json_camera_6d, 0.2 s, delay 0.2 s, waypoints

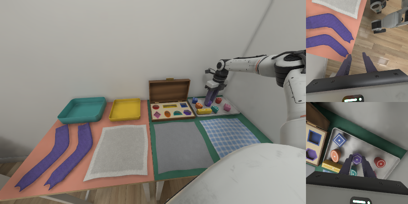R 393 0 719, 1 77 64, 93 -24 29, 37. L -427 233 249, 0 77 63, 52 54 -66, 44. Base. Head -31 39. Camera 1273, 0 -77 -64
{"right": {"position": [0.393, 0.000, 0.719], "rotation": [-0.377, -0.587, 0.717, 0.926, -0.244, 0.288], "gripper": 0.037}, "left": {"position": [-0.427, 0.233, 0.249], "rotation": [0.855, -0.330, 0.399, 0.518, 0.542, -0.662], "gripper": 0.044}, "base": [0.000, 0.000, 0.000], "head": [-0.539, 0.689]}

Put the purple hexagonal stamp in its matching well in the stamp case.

{"right": {"position": [0.393, -0.017, 0.705], "rotation": [-0.368, -0.591, 0.718, 0.930, -0.230, 0.288], "gripper": 0.027}, "left": {"position": [-0.427, 0.233, 0.249], "rotation": [0.854, -0.329, 0.403, 0.521, 0.541, -0.661], "gripper": 0.044}, "base": [0.000, 0.000, 0.000], "head": [-0.539, 0.689]}
